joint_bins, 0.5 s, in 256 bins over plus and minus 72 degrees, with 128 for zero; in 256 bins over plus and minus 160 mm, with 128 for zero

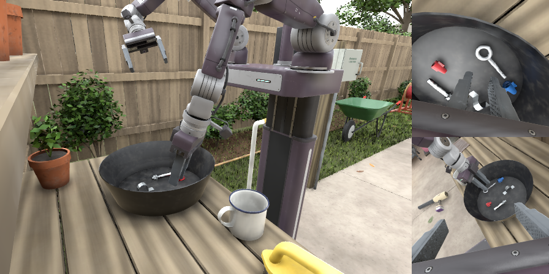R joints 27 38 92 47 79 67, 453 -179 346, 8 76 -64, 91 -32 -27, 110. L joints 1 65 94 56 16 -107, 510 138 64, 20 -22 -95, 79 62 2, 28. Torso joints 831. Camera 760 639 386, -53 -78 -34, -83 56 3

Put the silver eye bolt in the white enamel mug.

128 128 128 128 128 128 255 118 125 137 115 104 175 65 128
